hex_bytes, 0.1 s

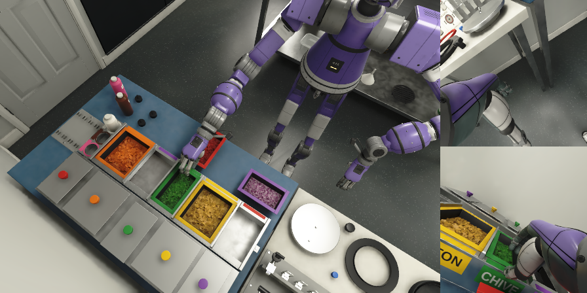R -87 943 373, -27 86 -42, -53 -50 -69, 34, tips 14 20 125, 23 70 125, 6 70 125, -10 40 66. L 626 1144 435, 12 97 22, 47 -25 85, 96, tips 15 12 123, 21 -106 124, 4 -106 125, -13 -107 122. Base. Camera 1894, 3 89 45, 100 -3 0

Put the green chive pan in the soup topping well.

7FD8037B7800800800B448058127F9800800800800800800800800800800800800800800800000800800800800800800800800800800800800800800800
